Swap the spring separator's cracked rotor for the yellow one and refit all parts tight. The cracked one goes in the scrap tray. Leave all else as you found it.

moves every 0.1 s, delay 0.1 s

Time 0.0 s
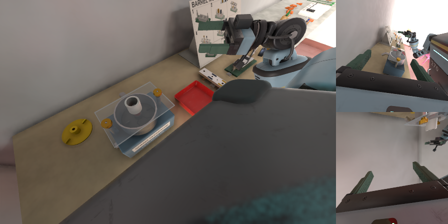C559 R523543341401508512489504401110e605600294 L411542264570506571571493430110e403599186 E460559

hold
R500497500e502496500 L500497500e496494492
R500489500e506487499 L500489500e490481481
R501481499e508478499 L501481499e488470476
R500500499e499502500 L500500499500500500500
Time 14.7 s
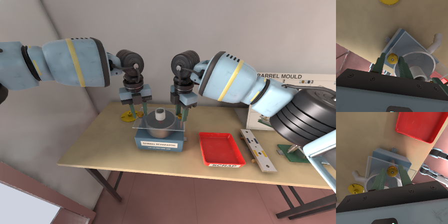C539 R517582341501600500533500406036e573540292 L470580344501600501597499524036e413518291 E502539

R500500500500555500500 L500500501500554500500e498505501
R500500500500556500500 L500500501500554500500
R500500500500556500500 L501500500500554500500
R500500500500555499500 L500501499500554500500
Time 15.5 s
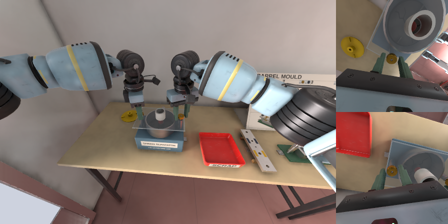C539 R517582341501600500401501487036e573539292 L470580344500600501507501400036e412525293 E502539

R500500500500556500500 L500500500499554500500
R500500500500555500500 L500500500500554500500
R500500500500555500500 L500500500500554499500e498503500
R500500500500556499500 L500500500500555500500
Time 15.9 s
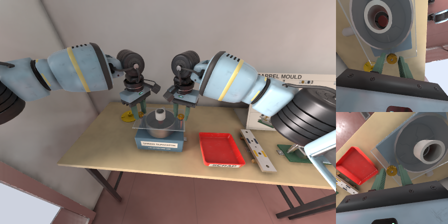C539 R517582341501600500424501565036e573539292 L470580344500600501432501427036e411528293 E502539

R500500500500556499500 L500499500500554500500
R500500500500555500500 L500500500499554500500
R500500500500555500500e500496500 L500500500500554500500
R500500500500545500464 L500501500500543500464
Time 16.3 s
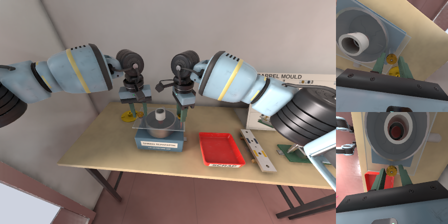C539 R517582341501600500487501599036e573539292 L470580344501600501401501490036e411529294 E502539

R500500500500525500500 L500500500500525500500
hold
R500500501500499500500 L500500500500498500500
R500500501501484500500 L500500500500483500500e500495499
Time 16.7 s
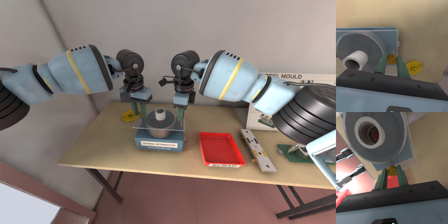C539 R517581341501600499529500596025e573538292 L470580344501600501405500532026e411531294 E502539

R500500501500462500500 L500500500500463500500
R500500501500448500500 L500500500500449500500
R500500501500444500500 L500500500500444500500
R500500501500444500500 L500500500500445500500e501494499
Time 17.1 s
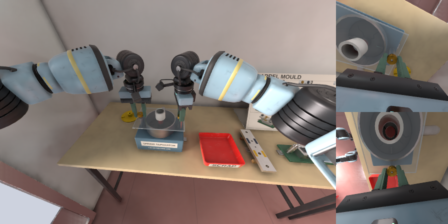C539 R517582341501600500472501596025e573539292 L470581344501600501404501474026e411529294 E502539

R500500501500443500500 L499500500500444500500
R500500501500444500500 L499500500500445500500
R500500501499444500500 L499500500500444500500e501493499
R500500501499443500500 L499500500500444500500
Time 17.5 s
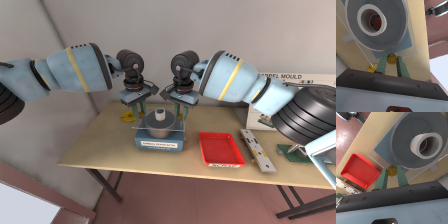C539 R517582341501600500410501544025e573539292 L470580344501600501455501411026e412526293 E502539

R500500501500443500500 L499500499500444501500
R500500501500443500500 L499500499500444501500
R500500501500444500500 L500500499500444500500e502491498
R500500501499444500500 L500500499500444500500
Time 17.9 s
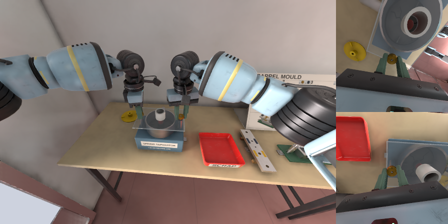C539 R517582341501600500404501472025e573539292 L470580344500600501526501403025e412525293 E502539

R500500501499443500500 L500500499500444500500
R500500501499443501500 L500500499500445500500
R500500501500444501500 L500500499500445500500
R500500501500444501500 L500500499500444500500e502490497
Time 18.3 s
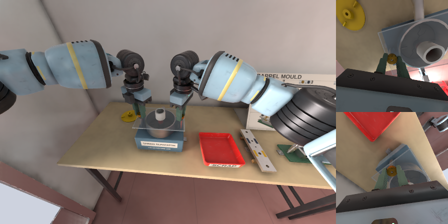C539 R517582341501600500466500406025e573539292 L470580344501600501593500464025e413521292 E502539

R500500501499444501500 L500500499500444500500
R500500501499444500500 L500500499500445500500
R500500501500444500500 L500500499500445501500
R500500501500443500500 L500500499500444501500e505489497
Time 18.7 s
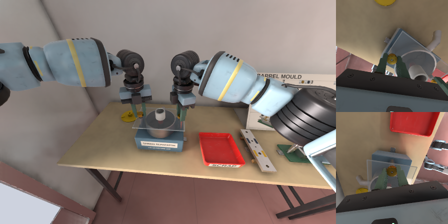C539 R517582341501600500537499407025e573540292 L470580344501600501593499536025e414518291 E502539

R500500501499444500500 L500500499500445501500
R500500501499443500500 L500500499500444501500
R500500501499444500500 L499500499500445500500
R500499501500444500500 L499500499500445500500
